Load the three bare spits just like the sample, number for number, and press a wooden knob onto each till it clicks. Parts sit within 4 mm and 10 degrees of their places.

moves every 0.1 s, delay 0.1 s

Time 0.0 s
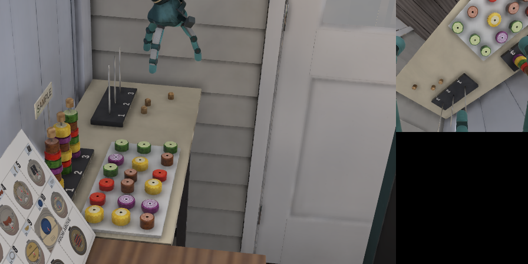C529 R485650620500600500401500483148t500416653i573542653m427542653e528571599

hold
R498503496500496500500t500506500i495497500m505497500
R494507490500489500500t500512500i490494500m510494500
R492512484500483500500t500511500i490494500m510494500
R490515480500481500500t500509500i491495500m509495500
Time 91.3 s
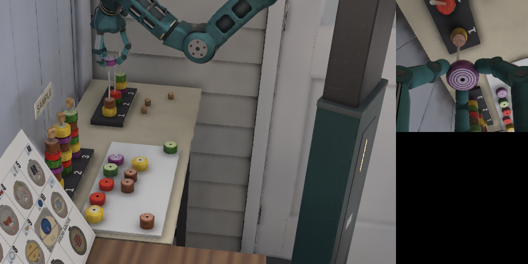C529 R442673666501600500556499417037t500473652i524514652m477513652e508644635

hold
hold
R500500500
hold
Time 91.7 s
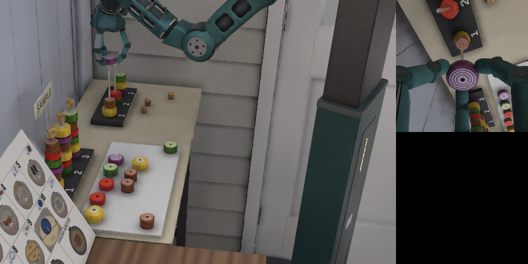C529 R442673667500600500556500417037t500473652i524514652m477513652e508644635

R500503501
R500507501
R500510500
R500511500
R500517500
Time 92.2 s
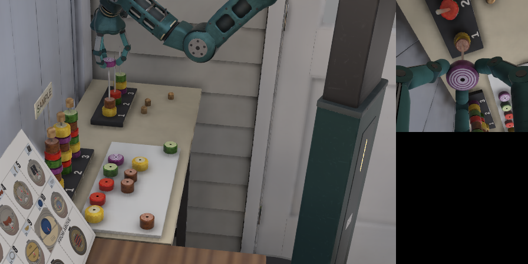C529 R442676667500600500556500417037t500473652i524514652m477513652e509645635

R500524500
R501531500
R500535500
R500536500
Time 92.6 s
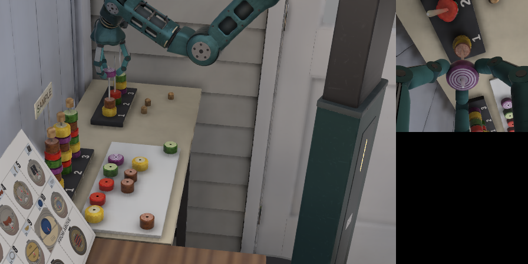C529 R442686667500600500556500417037t500473652i524514652m477513652e513648634

R500533500
R500525500
R501517500
R501508500
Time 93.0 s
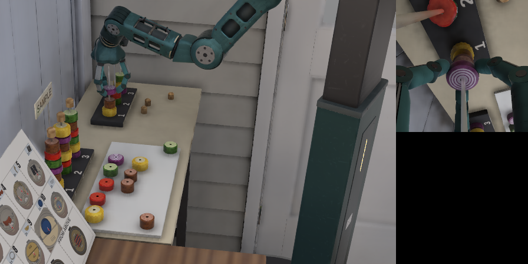C529 R442699667500600500556500417037t500473652i524514652m477513652e514649633

hold
hold
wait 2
R499500500t500502499i497498499m503498499
Rt500501500i499500500m501500500
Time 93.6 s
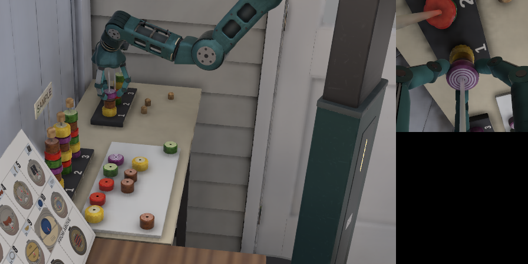C529 R442700667500600500556500417037t500473652i524514652m477513652e515649633

Rt500499500i501500500m499500500
R500498499t500498500i502501500m499501500
R500488499t500498500i502501500m498501500
R500475500500499500500t500497500i502501500m498501500
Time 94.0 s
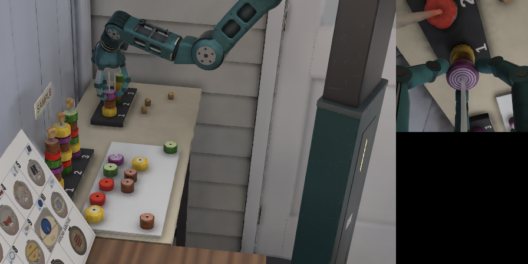C529 R442699667500600500556500417041t500471652i525515652m475514653e515649633

R500460500500496500500t500492500i507504500m493504500
R501451499500493500500m493504500
R502448495500491500500t500494500
R505452488500489500500
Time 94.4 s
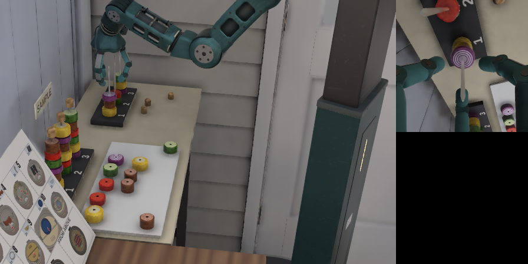C529 R442682666500600500562501422055t500464652i531518653m469518653e512647634

R510467474500488499500
R515485461500487499500
R518503453499486499500
R519515452499486499500
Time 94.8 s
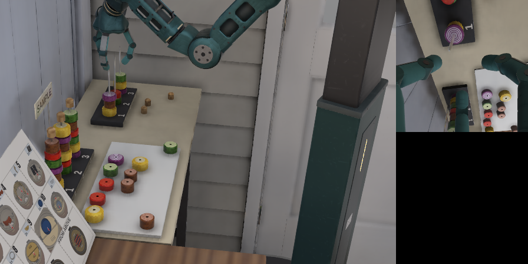C529 R447671654500600501575501434058t500462652i532519652m467519653e515650629

R519523453500485500500
R518527455500484500500
R517529456499485500500
R517529456499485500500
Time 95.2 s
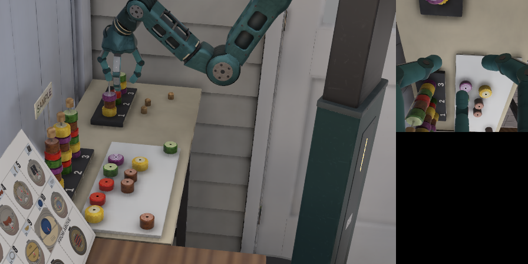C529 R455680635500600501588501452058t500462652i532519652m467519653e529658621

R517530457499485500500
R517530457500485500500
R516531457500487500500
R516531457499488500500
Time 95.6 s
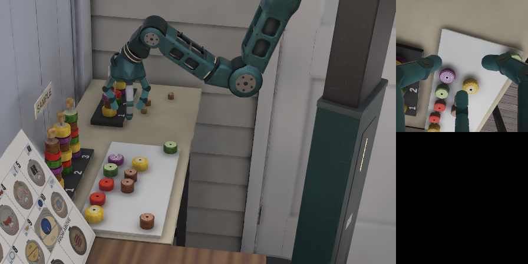C529 R462693617500600501596501472058t500462652i532519652m467519653e541662617

R517531458499489500500
R516529460499490500500
R513523468499493500500
R509516477499496500500
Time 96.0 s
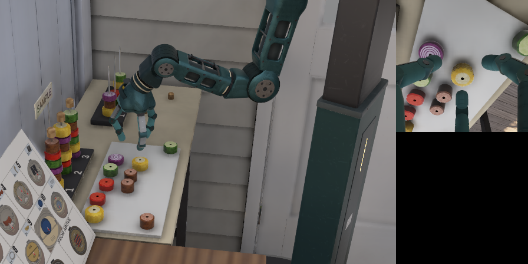C529 R469705600500600500599500487058t500462652i532519652m467519653e549663615

R504508488500498500500
hold
R500500500
hold
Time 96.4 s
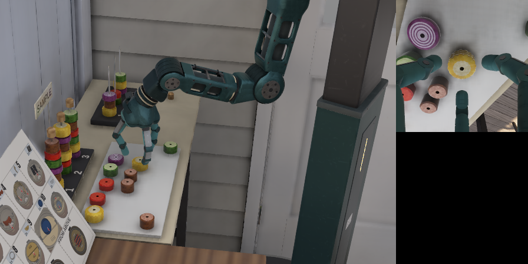C529 R471708596500600501599500489058t500462652i532519652m467519653e550663615

R500501500t500502500i498499500m503498500
R500509500t500504500i496497500m505497500
R500516500t500504500
R500518500t500504500i496497500m505497500
R500514500t500504500i496497500m505497500
